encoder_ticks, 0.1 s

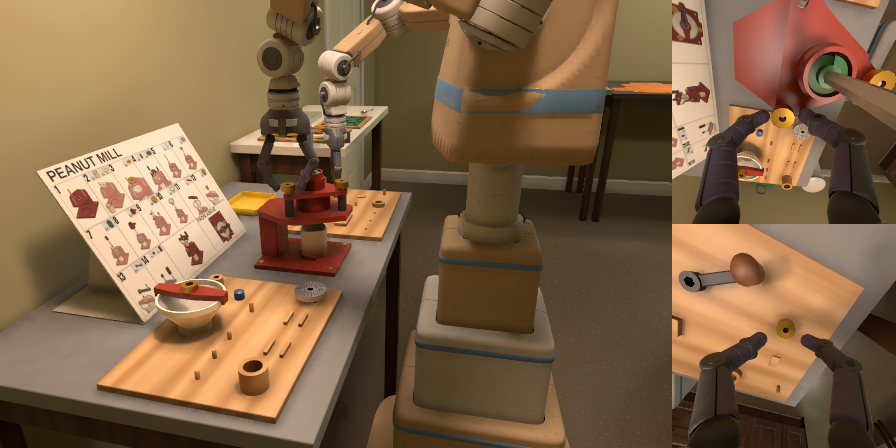R joints 95 40 -131 86 -51 5 -154, 407 -369 65, 1 0 -100, 35 -94 0, 39, tips 0 -28 146, 0 28 147. L joints 116 -8 -133 89 -43 26 -161, 391 65 185, 0 0 -100, -98 -19 0, 33, tips 0 25 146, 0 -25 146. Torso joints 523. Base. Camera 65 969 478, 23 -90 -37, -97 -24 -2
3125,2503,558,3029,1467,2102,301,39,0,-28,146,0,28,147,3373,1959,537,3064,1553,2341,219,33,0,25,146,0,-25,146,523,0,0,2048

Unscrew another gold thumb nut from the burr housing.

3125,2502,559,3029,1466,2102,301,40,0,-28,146,0,29,147,3376,1957,533,3065,1559,2343,195,33,0,25,146,0,-25,146,523,0,0,2048
